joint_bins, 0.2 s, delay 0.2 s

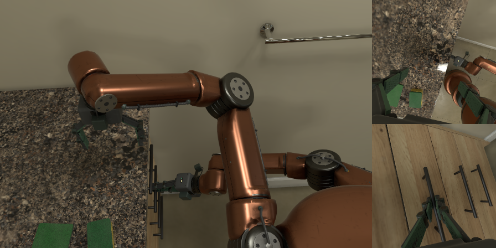R joints 84 -15 -83 43 -120 13 -84, 505 508 38, 26 84 -48, 0 -50 -87, 11. L joints 115 24 73 107 64 115 63, 421 580 452, 0 0 -100, 0 -100 0, 138. Torso joints 223. Camera -136 379 1215, 63 0 -78, -5 -100 -4

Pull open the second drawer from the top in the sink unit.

126 131 131 133 121 130 132 0 128 128 128 128 128 128 128 255 128
